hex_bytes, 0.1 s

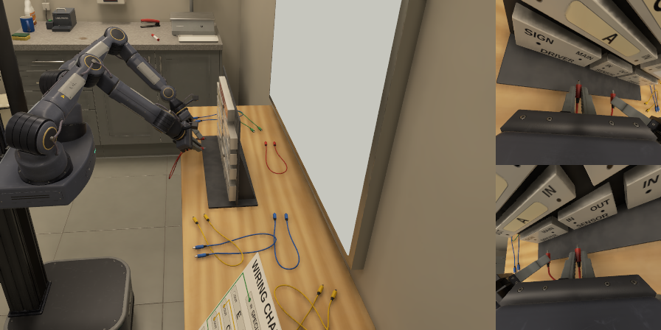R -169 872 1594, 52 72 46, 10 49 -87, 10. L -174 879 1705, 62 71 -33, 12 -50 -86, 10. Base. Camera 950, 2 51 86, 100 -4 0

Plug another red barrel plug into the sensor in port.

8377F688380B8007EEFF5837803861800800800FFF800800800
